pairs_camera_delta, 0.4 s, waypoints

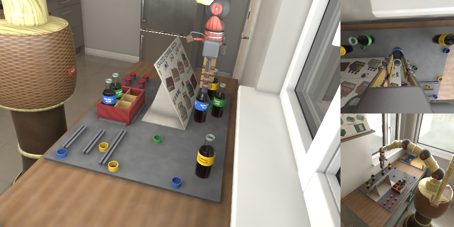R 132 -106 988, -8 84 53, -23 50 -83, 25. Base. Camera 649, 9 -84 -53

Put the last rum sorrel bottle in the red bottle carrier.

position x=-115 y=-54 z=-74 rotation rx=+0.1 ry=-0.3 rz=+0.5 grip=-25 | base forward=+0 left=+0 turn_left=+0.0
